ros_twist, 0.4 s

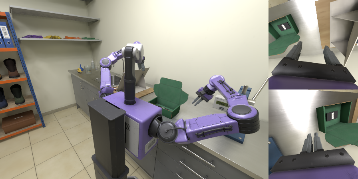R 504 -224 164, 0 47 -88, -1 88 47, 10. L 522 312 330, 21 -11 -97, 45 90 -1, 73. Base. Camera -376 -427 579, 68 63 -37, 68 -73 2

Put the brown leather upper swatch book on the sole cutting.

right_twist: {linear: {x: 0.000, y: 0.000, z: 0.000}, angular: {x: 0.00, y: 0.00, z: 0.00}}
right_gripper: {position: 0.010}
left_twist: {linear: {x: -0.003, y: 0.275, z: 0.013}, angular: {x: -0.13, y: -0.01, z: 1.33}}
left_gripper: {position: 0.076}
cmd_vel: {linear: {x: 0.000, y: 0.000}, angular: {z: 0.000}}
